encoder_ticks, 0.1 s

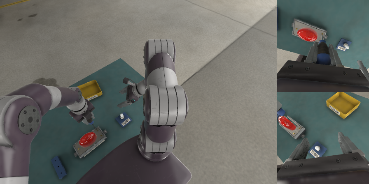R joints 41 8 64 95 81 48 17, 385 -257 179, 51 52 -68, 72 -69 1, 85. L joints -36 21 33 90 0 35 -134, 380 -49 208, 1 -1 -100, 17 -98 2, 30. Torso joints 872. Base. Camera -4 -50 857, 43 -38 -82, -66 -75 0
2517,2137,2780,3128,2973,2589,2240,85,1633,2281,2425,3074,2052,2446,526,30,872,0,0,2048

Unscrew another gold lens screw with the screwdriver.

2517,2136,2780,3128,2973,2589,2240,85,1630,2281,2428,3076,2053,2437,272,21,872,0,0,2048
